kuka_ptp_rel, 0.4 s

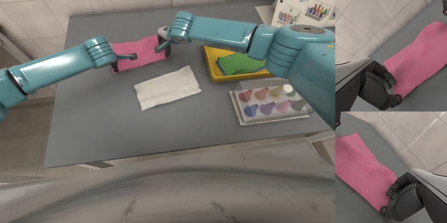R joints 71 18 -87 68 37 -48 54, 626 -74 31, 6 2 -100, 97 23 7, 25, tips 15 27 124, 21 67 125, 4 67 125. L joints 66 26 -84 87 22 -74 84, 577 136 32, 7 2 -100, -97 -24 -7, 25, tips 15 -26 124, 21 -67 126, 4 -66 125. Torso joints 334. Base. Head -9 66. Camera 118 -9 547, 40 -6 -91, -15 -99 0

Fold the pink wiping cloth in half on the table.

R: PTP_REL {A1 -1.04, A2 -0.69, A3 -0.08, A4 -1.50, A5 -0.89, A6 1.15, A7 0.14}
R: GRIP(25.8)
L: PTP_REL {A1 -0.95, A2 -0.55, A3 -0.21, A4 -1.70, A5 -0.92, A6 1.42, A7 0.19}
